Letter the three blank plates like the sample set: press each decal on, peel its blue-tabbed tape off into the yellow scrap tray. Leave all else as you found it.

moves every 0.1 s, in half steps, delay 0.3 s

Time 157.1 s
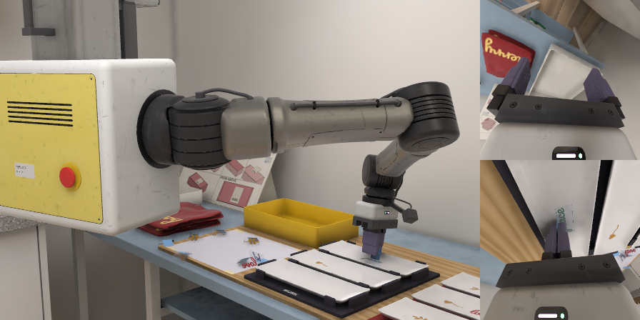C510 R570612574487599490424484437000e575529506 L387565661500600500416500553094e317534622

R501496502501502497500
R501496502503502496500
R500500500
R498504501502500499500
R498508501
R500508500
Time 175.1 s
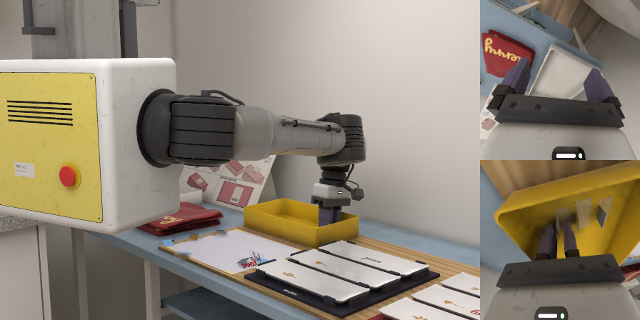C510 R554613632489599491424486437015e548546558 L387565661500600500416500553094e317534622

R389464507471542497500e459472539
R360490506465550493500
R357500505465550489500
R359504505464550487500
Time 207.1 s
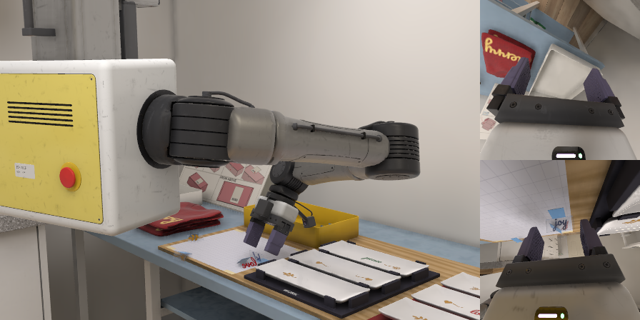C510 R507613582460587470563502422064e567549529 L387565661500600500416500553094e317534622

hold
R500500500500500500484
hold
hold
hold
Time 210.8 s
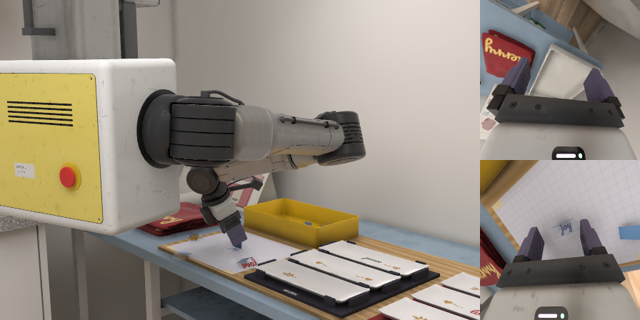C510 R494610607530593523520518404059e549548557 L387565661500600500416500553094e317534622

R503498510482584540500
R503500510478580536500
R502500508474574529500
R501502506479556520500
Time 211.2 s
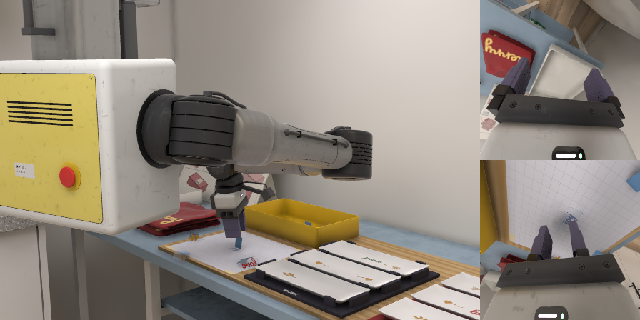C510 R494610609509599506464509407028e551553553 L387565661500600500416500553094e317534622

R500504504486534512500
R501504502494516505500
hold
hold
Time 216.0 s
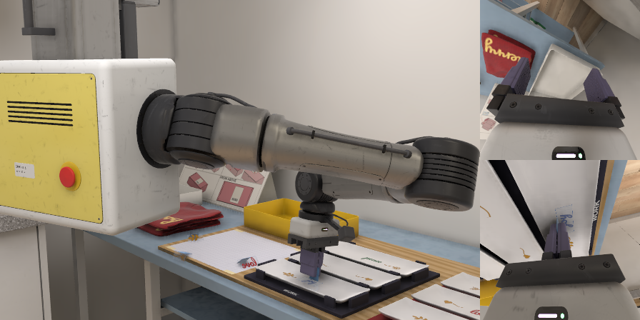C510 R532612543489599491423486437000e574548477 L387565661500600500416500553094e317534622

R500510500502500499500
hold
R500506500
R500494500
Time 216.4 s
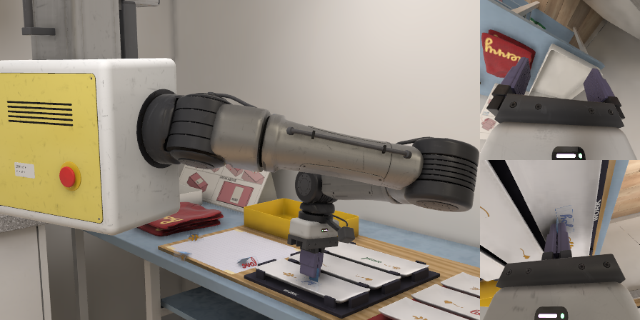C510 R532613544490599491423486437000e574549478 L388565661500600500416500554094e317534622

R502476504
R505462522
R507458546
R508466568
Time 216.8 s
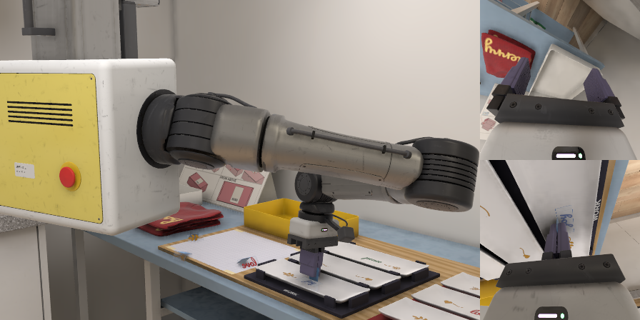C510 R531612544490599491423487437000e574548477 L387565661500600500416500553094e317534622

R510474582
R513482605
R516486624
R519488639e489500620
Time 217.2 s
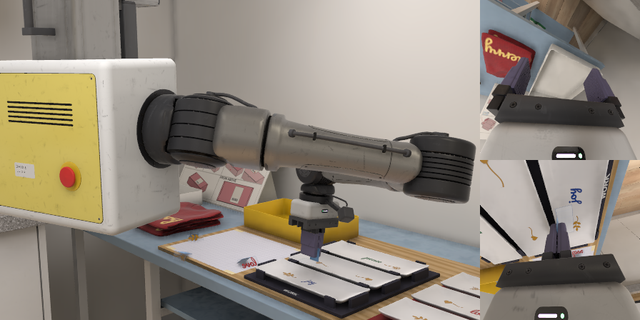C510 R533604556490599492423487437000e575548488 L387565661500600500415500553094e317534622

R520488640
R519488639
R519488639
R520490640
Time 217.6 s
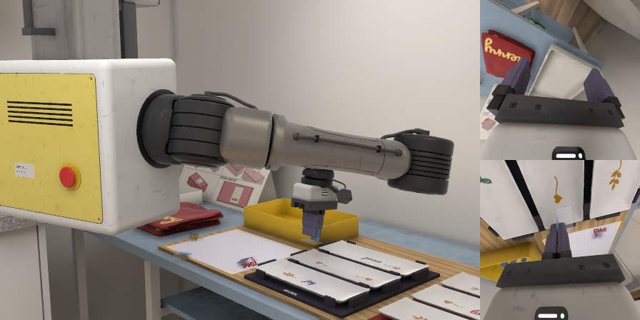C510 R537601579489599491423486437000e574549505 L387565661500600500415500553094e317534622

R520490640
R520492640
R520498636e421484623
R517508622
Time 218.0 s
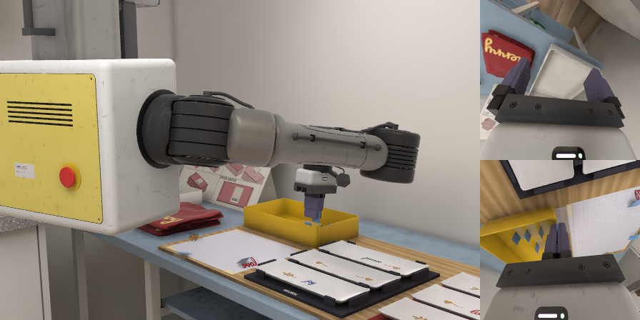C510 R541598612489599491423486437000e564549536 L387565661500600500416500553094e317534622

R516518602
R511546571
R508572543
R506578520
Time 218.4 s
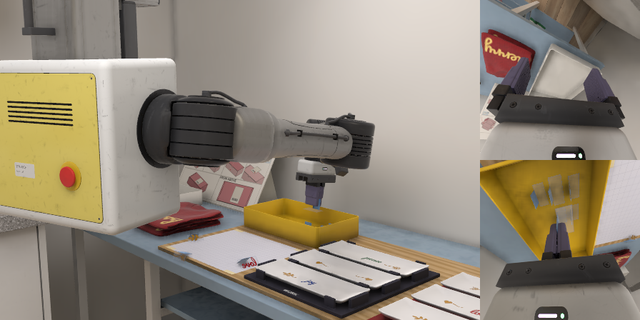C510 R544599634489599491423486437000e552547554 L387565661500600500415500553094e317534622

R504562507
R503536501
hold
hold
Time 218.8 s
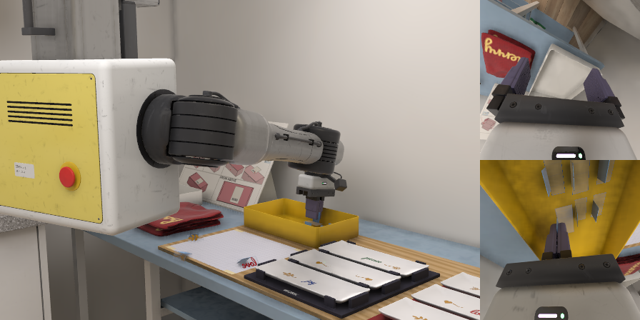C510 R545611643489599491423486437000e536551567 L387565661500600500416500553094e317534622

hold
R502502499500500500515
hold
R500500500
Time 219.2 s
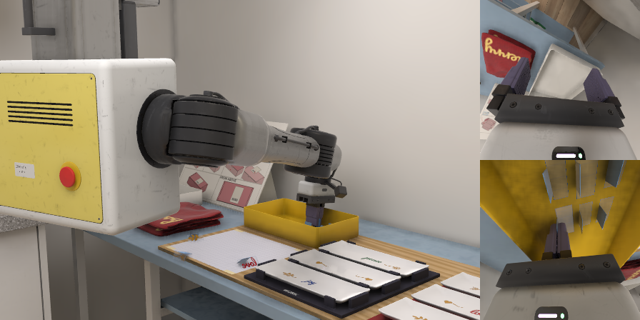C510 R546614643490599492423487437000e534554568 L387565661500600500416500553094e317534622

hold
hold
hold
hold
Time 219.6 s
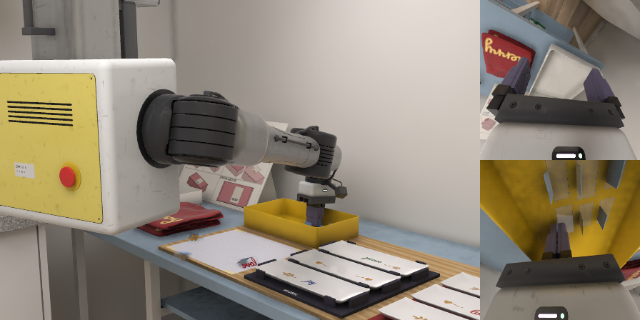C510 R546614642490599492423487437003e534554568 L387565661500600500416500553094e317534622

R501490502
R504476503
R503446501497500499500
R500420496495500496540
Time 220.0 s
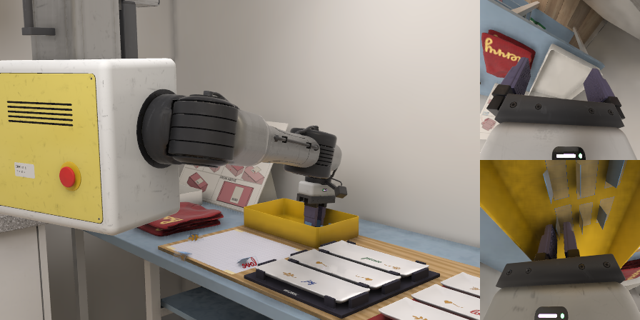C510 R546614643490599492423487437015e534554568 L387565661500600500416500553094e317534622

R482426473491500491540e547460474
R460456444484502486540
R444484421478502482540
R430496407475502477538
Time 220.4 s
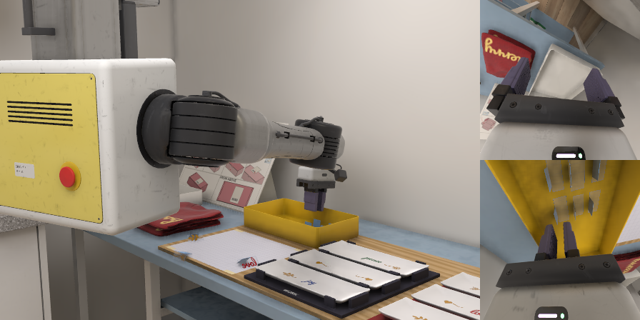C510 R545600641493599489423487437017e540547565 L387565661500600500415500553094e317534621

R421500399473502473500e529494474
R416502392470502472500e520466486
R415504391470502472500e505438504
R418504391470502472500e488424520
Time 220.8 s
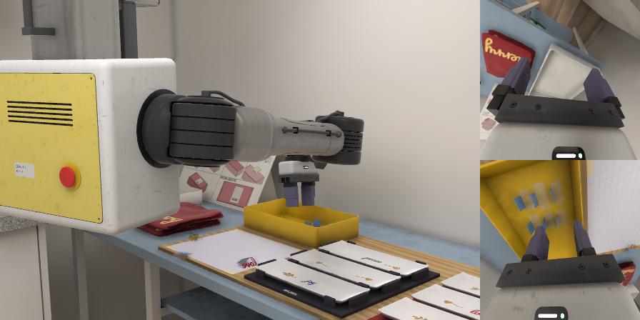C510 R534598626506597475421490440049e547546559 L387565661500600500416500553094e317534622

R418504391470502472500e471428531 Le498494501
R418508391470504472500e462450535
R422514391470504472500e458486537
R432524398474502475500e465514529 Le500502500
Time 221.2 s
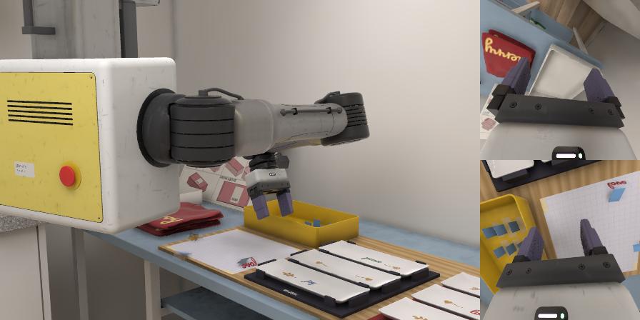C510 R517599604524587457418494443064e549535558 L387565661500600500415500553094e317533622

R448536410478500480500e472532523
R470540437485502488500e484532513
R489530465493502495500e490522507
R500520487e496516502
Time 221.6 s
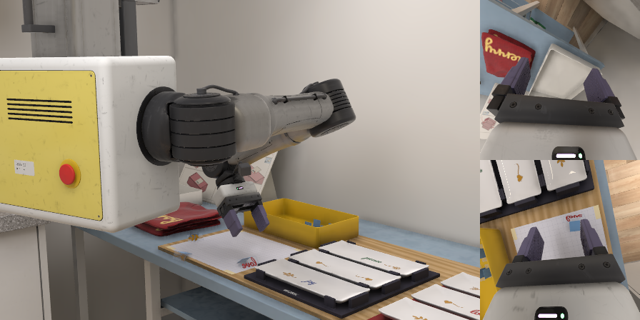C510 R502602583539572442417499444064e542530565 L387565661500600500416500553094e317533621

hold
R500500500500500500500
hold
R500502500
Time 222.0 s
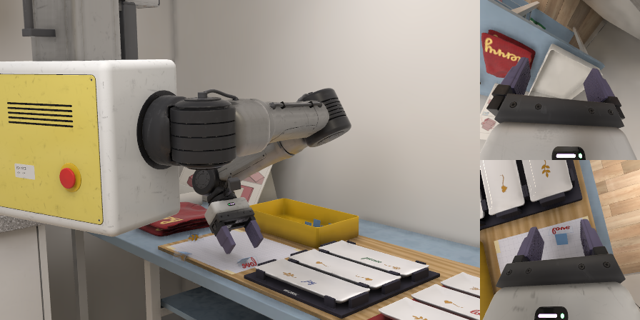C510 R500607576541567438417500445064e540535567 L387565661500600500416500553094e317534622

R505514497500502500500
R508528494500504500500
R511534490
R508532489
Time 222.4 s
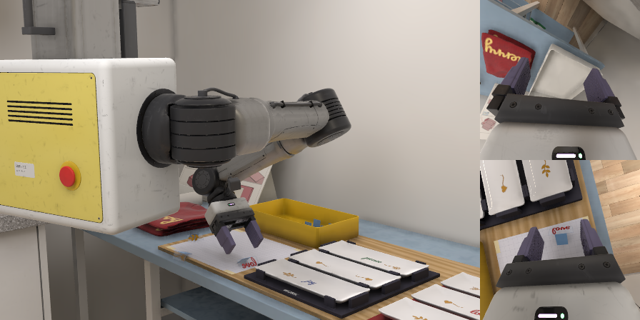C510 R500608576541567438417500445064e540535567 L387565661500600500416500553094e317533621

R505520493
hold
hold
R500500500500500500483
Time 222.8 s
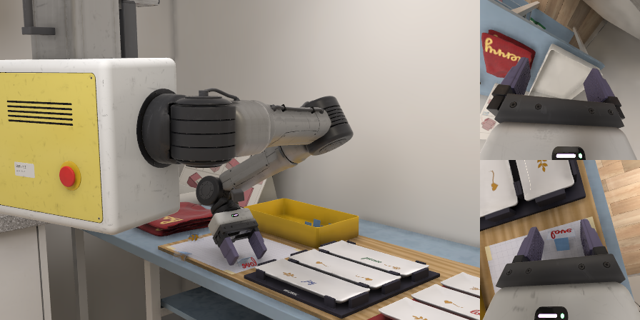C510 R501615574540567437416500446064e541540566 L387565661500600500416500553094e317533621

hold
R500500500
hold
hold
hold
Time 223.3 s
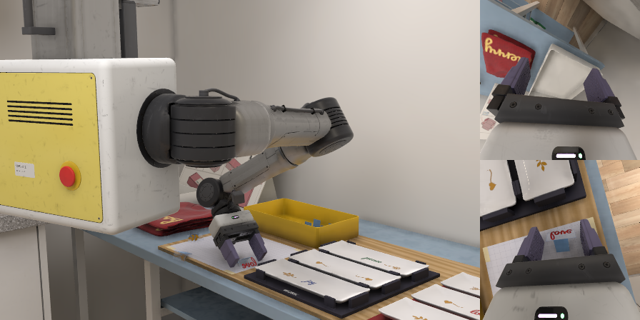C510 R502615574540567438416500446055e541540565 L387565661500600500416500553094e317533621

R500500500500500500497
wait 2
R502482499499500503500
R505464497499496507500
R525448492497486526500
R547446483493474548500
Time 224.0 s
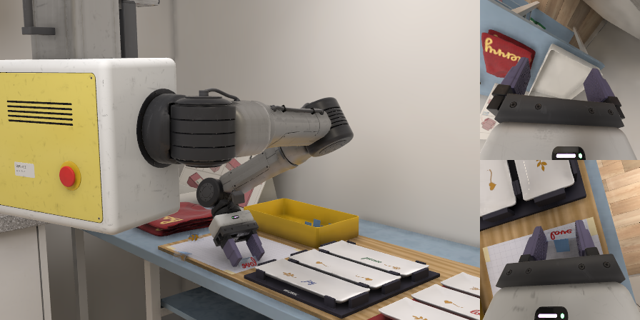C510 R502614574540567437416500446049e541540565 L387565661500600500416500553094e317533621

R571456473495460570500
R582476467497450582500
R586492465501442587500e589498367
R586502465506438587500
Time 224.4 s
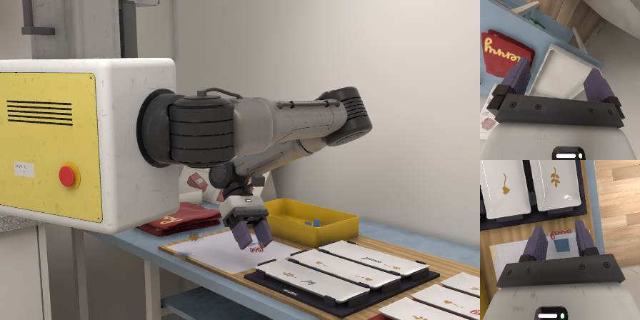C510 R510603571528576442431474433049e555533552 L387565661500600500416500553094e317533621

R585506468513436583500
R584510466518436579500
R581512470525436575500
R579516471530438572500
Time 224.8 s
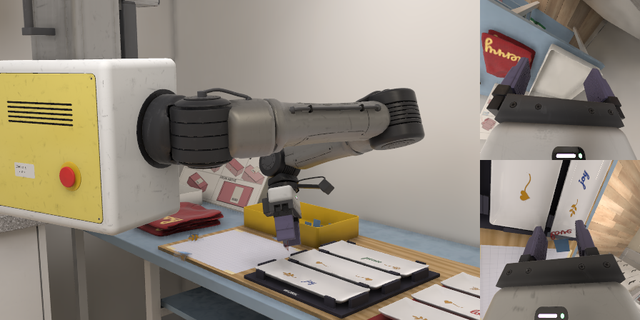C510 R528603564500587451489452413049e571534523 L387565661500600500416500553094e317533621

R573520472533442564500e512514409
R565524474531448556500
R546530484524462539500
R527534491516478523514
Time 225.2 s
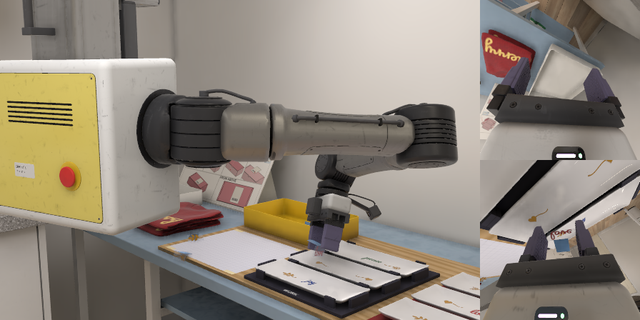C510 R542605558475589462541474412049e576537505 L387565661500600500416500553094e317533621

R510526497
hold
R500502500
R500500500500500500500
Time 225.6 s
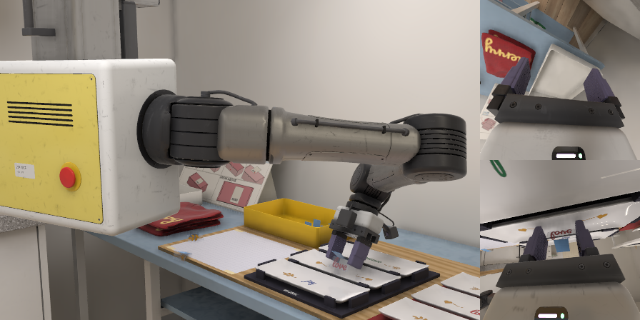C510 R551611555461587468563500423049e576541495 L387565661500600500415500553094e317534621

hold
R500498500
R503486501
R505472504
R505464506495516491500
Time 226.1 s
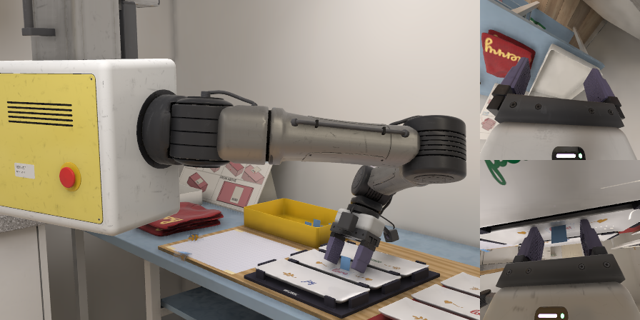C510 R551612555461587468563500423063e576541494 L387565661500600500416500553094e317534622

R504464507489538479460
R502476508486560469460
R500490509485574463460e501482493
R499500507485582463500e501482493
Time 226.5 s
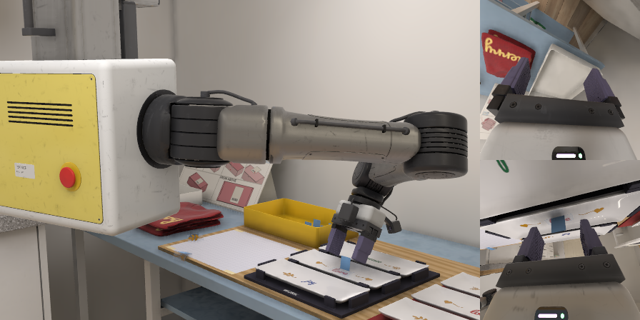C510 R552606556464588470553493416063e576539493 L387565661500600500416500553094e317534622

R500500509487586462461
R501502506489588465500
R499502507492588466500
R499504507494584470500
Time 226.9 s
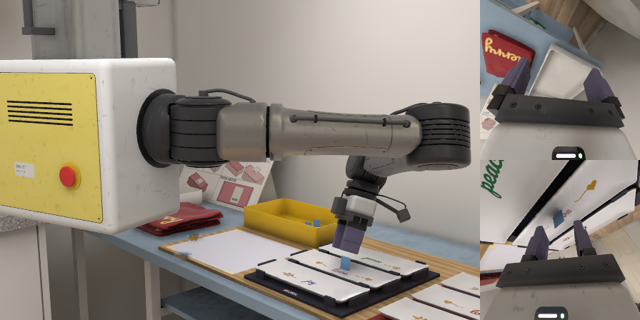C510 R552605558472593477505478403040e576536492 L387565661500600500416500553094e317533621

R499506507498578474500
R500508504499562480500e501496493
R498508501501540488500e500492500
R498504501499520494500e501496497
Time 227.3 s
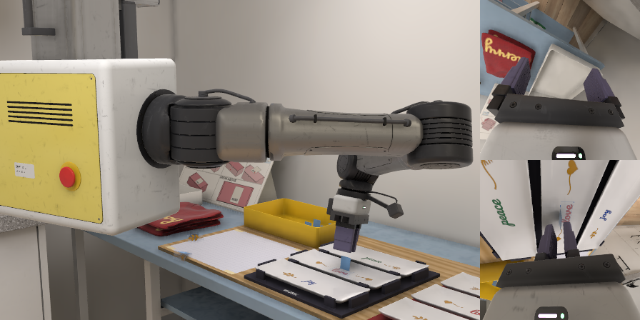C510 R552605559483598486444479420015e576535490 L387565661500600500415500553094e317534621

hold
R500502500500502500500
hold
hold
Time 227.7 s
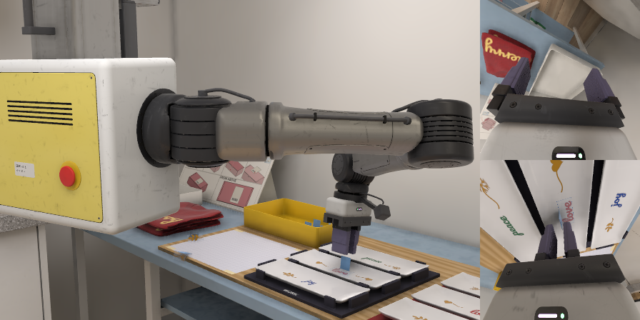C510 R551606560488599490424484437015e576534489 L387565661500600500416500553094e317533621

R496508497
R493520495
R492528493
R493528495
